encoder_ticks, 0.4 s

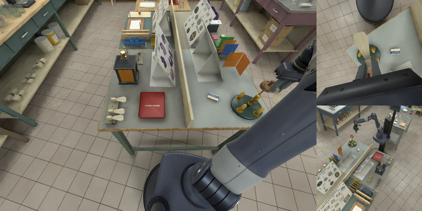R joints 32 34 66 0 80 150, 487 -269 1143, 1 0 -100, 4 100 0, 15. Torso joints 578. Base. Camera 9 168 1590, 53 11 -84, 21 -98 0
2417,2431,2798,2053,2960,3754,15,578,0,0,2048

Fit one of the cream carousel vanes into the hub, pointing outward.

2417,2547,2615,2053,3035,3754,0,578,0,0,2048
